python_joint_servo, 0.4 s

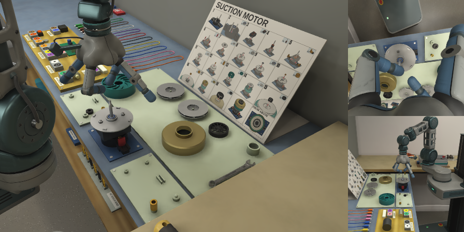R joints 66 -88 -6 126 0 59 -3, 381 -48 938, 0 0 -100, 91 42 0, 18, tips 0 -19 127, 124 0 138, 0 18 127, -123 0 139. Torso joints 538. Base. Camera 22 -642 1349, 58 57 -58, 71 -71 1
arm.servo_j([1.148, -1.539, -0.098, 2.204, 0.002, 1.038, -0.044])
arm.gripper.move(0.018)
arm.move_thumb(0.000, -0.019, 0.127)
arm.move_index(0.124, 0.000, 0.138)
arm.move_middle(0.000, 0.018, 0.127)
arm.move_ring(-0.123, 0.000, 0.139)
torso.move(0.538)
base.move(0.000, 0.000, 0.000)

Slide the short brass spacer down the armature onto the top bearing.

arm.servo_j([0.953, -1.553, 0.052, 2.127, 0.001, 0.965, -0.313])
arm.move_thumb(0.000, -0.019, 0.128)
arm.move_index(0.124, 0.000, 0.137)
arm.move_middle(0.000, 0.019, 0.128)
arm.move_ring(-0.125, 0.000, 0.138)
